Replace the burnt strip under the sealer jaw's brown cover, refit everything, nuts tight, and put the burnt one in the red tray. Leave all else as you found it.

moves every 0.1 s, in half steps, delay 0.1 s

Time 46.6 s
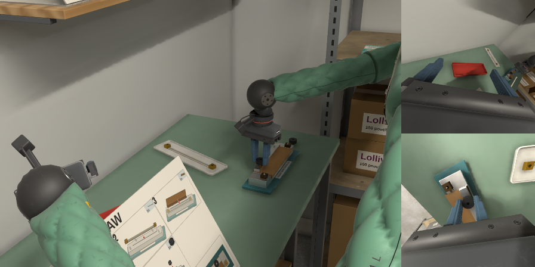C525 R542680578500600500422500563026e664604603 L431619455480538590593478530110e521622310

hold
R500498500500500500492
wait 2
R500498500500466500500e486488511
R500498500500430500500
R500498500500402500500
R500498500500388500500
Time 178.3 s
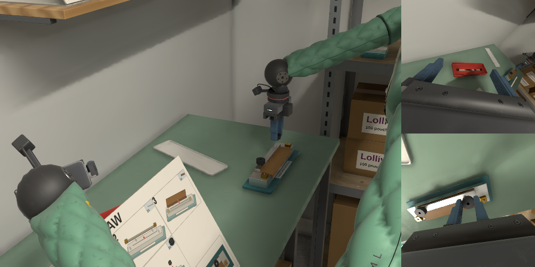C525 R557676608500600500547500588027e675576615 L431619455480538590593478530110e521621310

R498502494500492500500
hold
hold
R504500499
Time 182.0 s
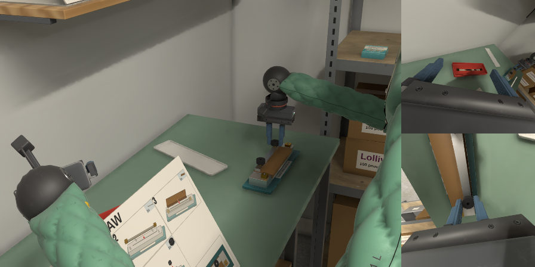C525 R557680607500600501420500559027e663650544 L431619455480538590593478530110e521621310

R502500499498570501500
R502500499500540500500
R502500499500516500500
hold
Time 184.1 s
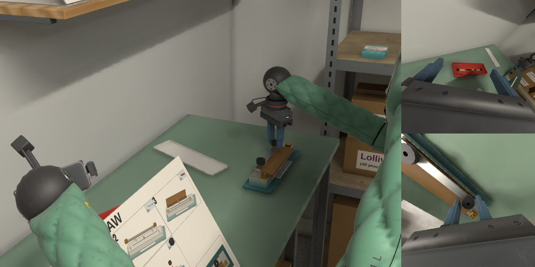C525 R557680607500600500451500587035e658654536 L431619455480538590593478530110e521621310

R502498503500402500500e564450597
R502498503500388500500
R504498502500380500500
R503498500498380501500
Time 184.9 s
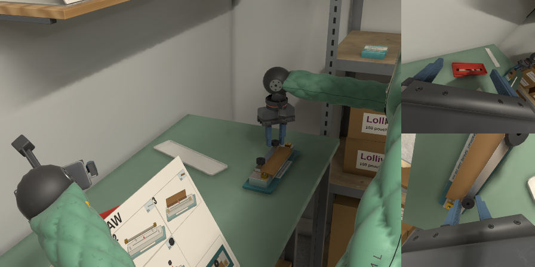C525 R557680607500600501413501450035e680625577 L431619455480538590593478530110e521621310

R503496500500378500500
R502496499500380500500
R502496499500380500500
R502494499498378501500
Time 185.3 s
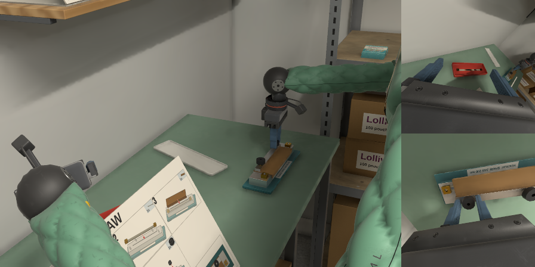C525 R557680607500600501482501402035e681608594 L431619455480538590593478530110e521621310

R502496499498378501500e488438553
R502496499500382500500
R502496499500378500500
R500494497500378500500
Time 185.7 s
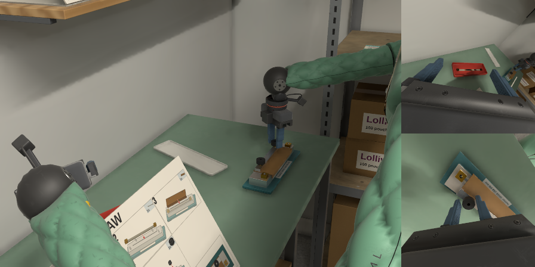C525 R557681608500600501563500422035e680594604 L431619455480538590593478530110e521621310

R500496497500380500500
R502496496500382500500e483472524
R502496499500380500500
R502496496500380500500
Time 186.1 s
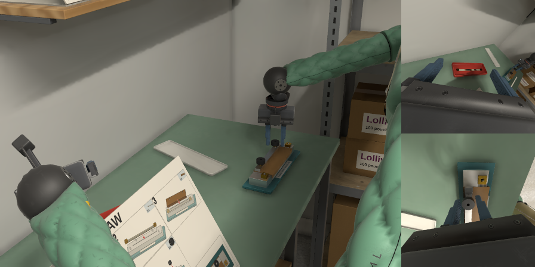C525 R557680608500600500600500498035e677585610 L431619455480538590593478530110e521621310

R502494499500380500500
R502496499500382500500
R502496499500410500500
R500496497500440500488
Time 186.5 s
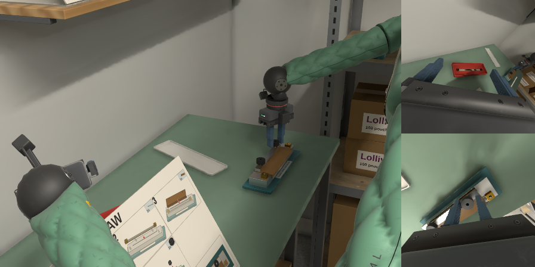C525 R557680608500600500569500573035e675579614 L431619455480538590593478530110e521621310

R500496497500470500500
hold
R503496500500498500500
hold
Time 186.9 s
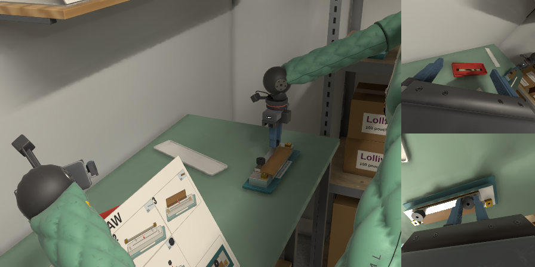C525 R557680607500600500553500585027e674578615 L431619455480538590593478530110e521621310

R503496500500500500495
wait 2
R502496499500534500500
R502496499500572500500e502528486
R503496500500600500500
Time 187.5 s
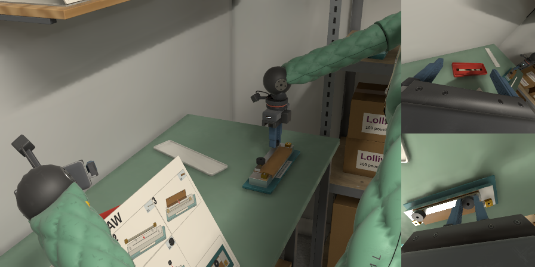C525 R557680607500600500565500576027e675580614 L431619455480538590593478530110e521621310

R503496500500612500500
R502496499500620500500
R502496499501622502500e506544475
R502496499501624502500
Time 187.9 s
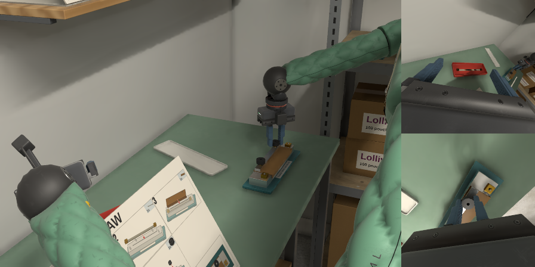C525 R557680607500600500600500507027e677586610 L431619455480538590593478530110e521621310

R502496499500622500500
R502496499500622500500e506556465
R502496499501622502500
R502496499501618502500
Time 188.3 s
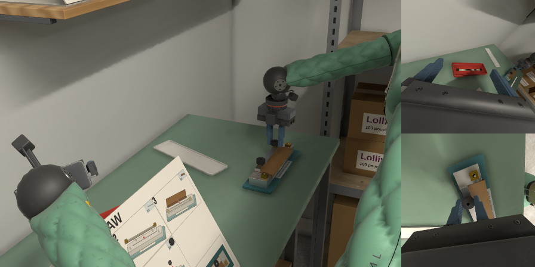C525 R557680607500600500569500428027e680595603 L431619455480538590593478530110e521621310

R502496499500620500500e500570449
R500496500500620500500
R500496500501620502500
R500496500501620502500
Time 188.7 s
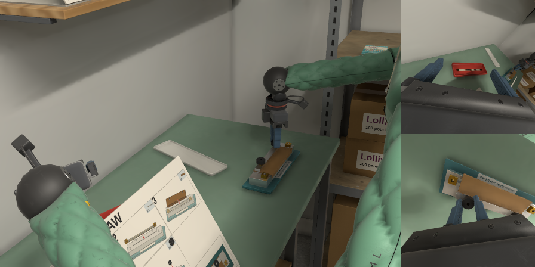C525 R557680607500600500491500400027e682609592 L431619455480538590593478530110e521621310

R500498500501622502500e486588424
R500498500500620503500
R500498500500622503500
R500498500501620502500
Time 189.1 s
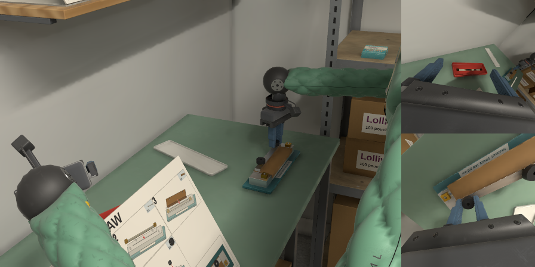C525 R557680607500600500418500443027e680626576 L431619455480538590593478530110e521621310

R500498500501622502500
R500498500500620503500
R500498500500620503500
R500498500500620503500
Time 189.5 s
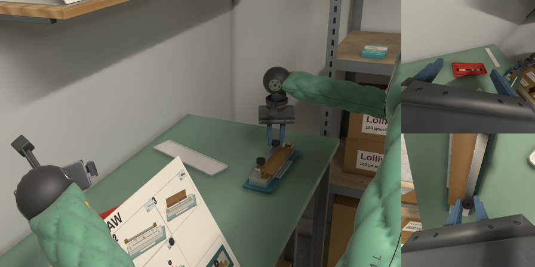C525 R557680607500600500403500525027e671643555 L431619455480538590593478530110e521621310

R500498500501618502500
R500498500501592502500
R502498499500562503510
R502498499500532503509
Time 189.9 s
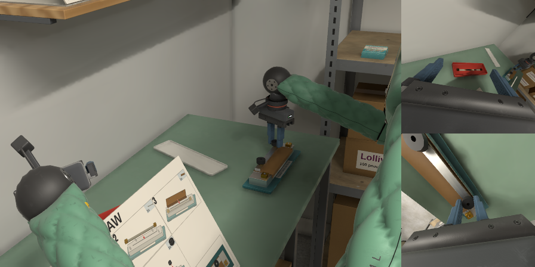C525 R557680608501600500445500584027e658653537 L431619455480538590593478530110e521621310

hold
hold
R500498500
hold
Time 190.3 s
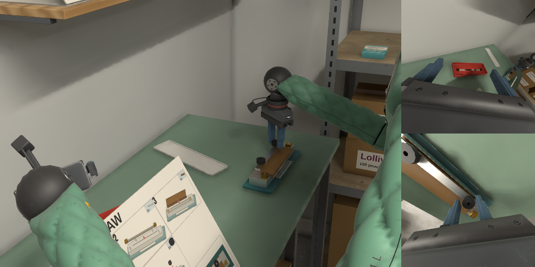C525 R557680607500600500453500588036e657654535 L431619455480538590593478530110e521621310

hold
hold
hold
R503498500500466500500e522482541
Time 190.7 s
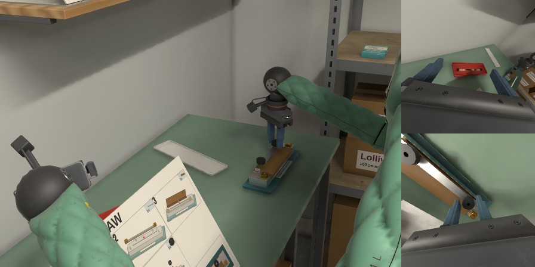C525 R557680607500600500453500588036e657654535 L431619455480538590593478530110e521621310

R503498500500430500500
R504498502500404500500
R503498500500388500500
R501498502500382500500e556428614
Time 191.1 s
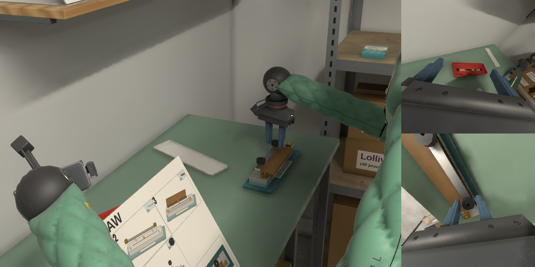C525 R557680607500600501415500553036e669645552 L431619455480538590593478530110e521621310

R501498502498378501500
R503498500497380500500
R503496498497382500500
R502496499498380501500
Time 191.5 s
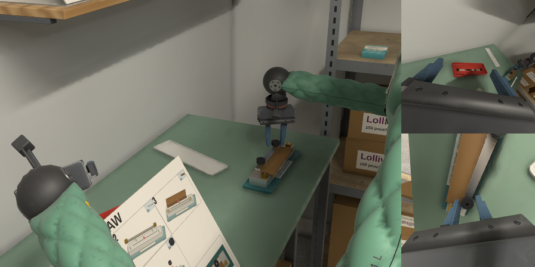C525 R557680608501600501405501470036e679628574 L431619455480538590593478530110e521621310

R502496499498380501500
R502496499500380500500
R502496499500378500500
R502496499498380501500
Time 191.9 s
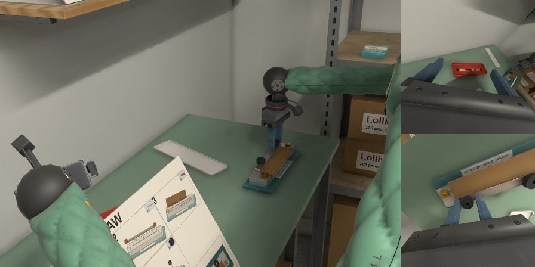C525 R557681607500600501462501408036e681610592 L431619455480538590593478530110e521621310

R502496499498382501500
R502496499500378500500e485442550
R502496499500378500500
R502496496500380500500
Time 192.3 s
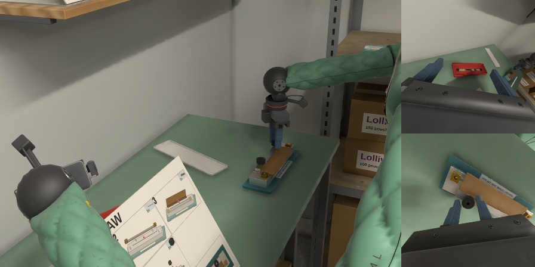C525 R557681608500600501545501411036e680597602 L431619455480538590593478530110e521621310

R502496499500378500500
R502496499500380500500
R502496499500380500500e482472522
R500496497500382500500
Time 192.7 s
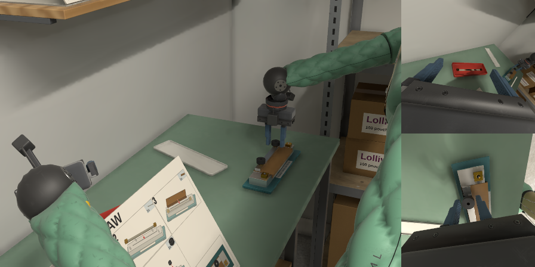C525 R557681608500600501597500477036e677586610 L431619455480538590593478530110e521621310

R502496496500380500500
R502494499500380500500
R500496497500386500500
R500496497500408500500
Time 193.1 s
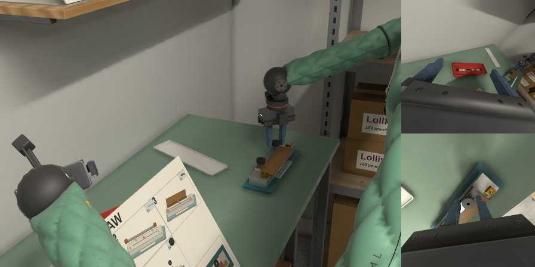C525 R557680608500600501581500558036e675580614 L431619455480538590593478530110e521621310

R500496497500438500487
R502496499500468500500
hold
hold
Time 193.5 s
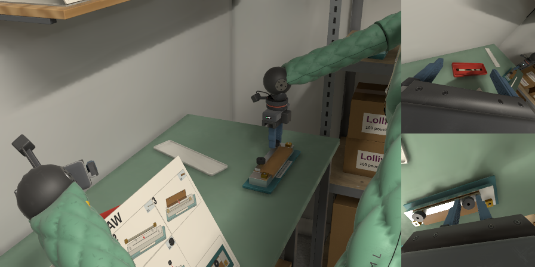C525 R557681608500600500553500585027e674578615 L431619455480538590593478530110e521621310

hold
hold
R500496497500500500495
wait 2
R500496497500534500500
R500496497500570500500e502530486
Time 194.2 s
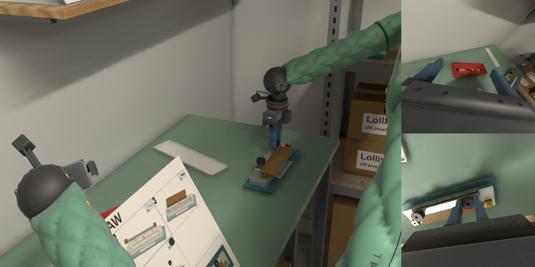C525 R557681608500600500559499580027e674578614 L431619455480538590593478530110e521621310

R500496497500598500500
R500496497500614500500
R500496497500618500500
R500496497500622500500
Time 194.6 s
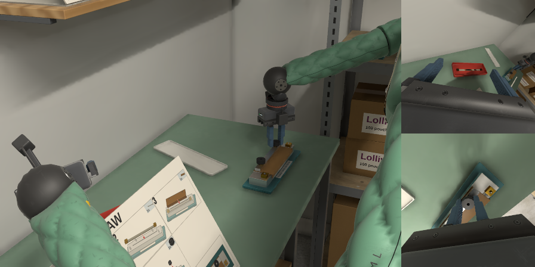C525 R557681608500600500599500517027e677584611 L431619455480538590593478530110e521621310

R499496496500620500500
R499496496500620500500e507552469
R499496496501620502500
R499496496501620502500
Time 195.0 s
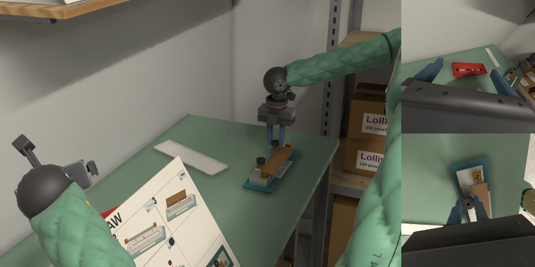C525 R557681608501600500577500436027e679592606 L431619455480538590593478530110e521621310

R498496497501620502500e504566456
R498496497501624502500
R498496497500622503500
R498496497500622503500
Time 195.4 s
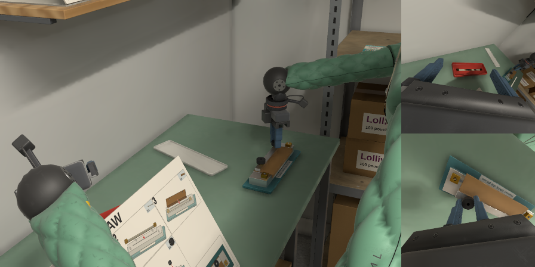C525 R557681608501600500501500400027e681604597 L431619455480538590593478530110e521621310

R499496498501620502500e493584429
R499496498501622502500
R499496498501624502500
R499496498501622502500
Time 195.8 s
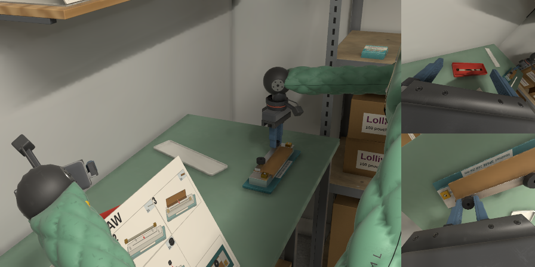C525 R557681608501600500425501434027e681620582 L431619455480538590593478530110e521621310

R499496498501622502500
R499498498501622502500
R499498498501620502500
R499498498501622502500
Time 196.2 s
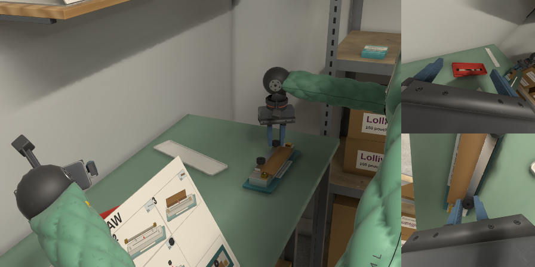C525 R557681608501600500401501514027e674637562 L431619455480538590593478530110e521621310

R499498498501622502500
R499498498501618504500
R499498498501592504500
R499498498500564503510e451532447
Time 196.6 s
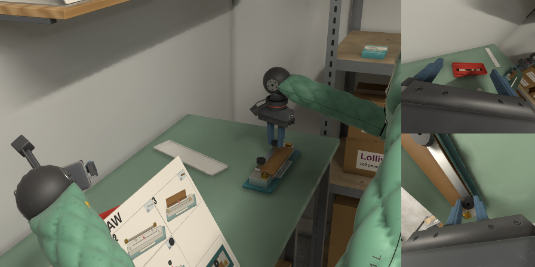C525 R557681608501600500440500580027e662651541 L431619455480538590593478530110e521621310

R500498497501534502508
hold
hold
R501498502498500501500
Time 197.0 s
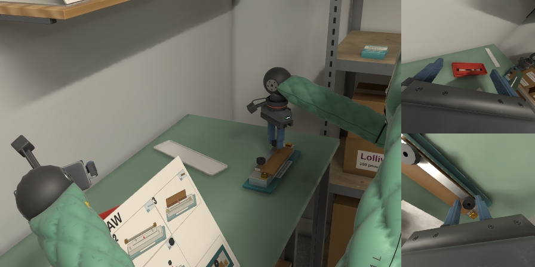C525 R557681607500600501453499588035e659653538 L431619455480538590593478530110e521621310

hold
hold
hold
R503498500500466500500
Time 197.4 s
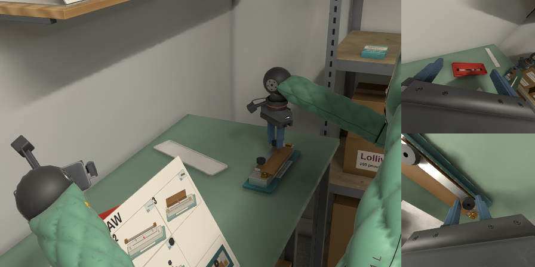C525 R557681607500600500453500588035e659653538 L431619455480538590593478530110e521621310

R503498500500430500500
R504496502500402500500
R503498500500388500500e560434608
R503498500500380500500
